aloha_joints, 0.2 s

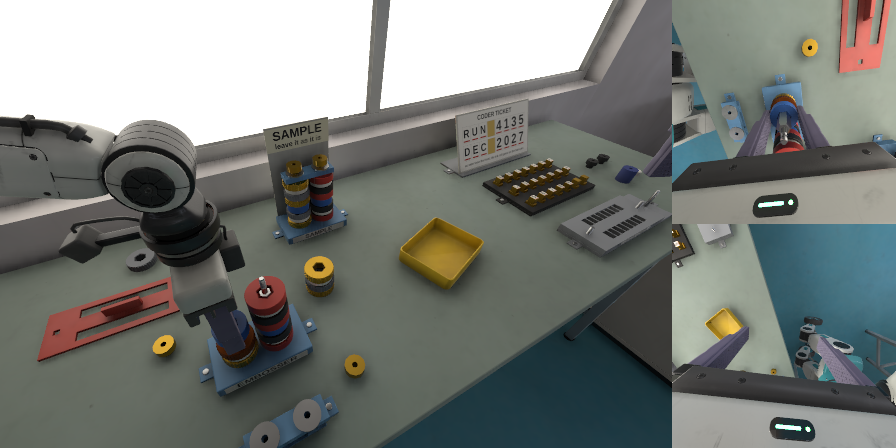R joints 158 68 -121 106 -57 115 -49, 328 -367 1172, 0 0 -100, -100 3 0, 128. L joints 114 36 -112 118 104 -75 9, 380 128 944, 0 0 -100, 92 39 0, 48. Torso joints 351. Base. Head -4 41. Camera 154 -6 1328, 75 -6 -66, -8 -100 0
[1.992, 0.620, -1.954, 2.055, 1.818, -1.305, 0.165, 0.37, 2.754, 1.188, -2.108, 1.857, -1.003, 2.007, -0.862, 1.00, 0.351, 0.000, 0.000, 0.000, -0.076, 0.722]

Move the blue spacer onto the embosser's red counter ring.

[2.076, 0.628, -1.890, 2.025, 1.932, -1.395, 0.127, 0.30, 2.754, 1.190, -2.109, 1.859, -1.004, 2.007, -0.861, 1.00, 0.352, 0.000, 0.000, 0.000, -0.076, 0.722]
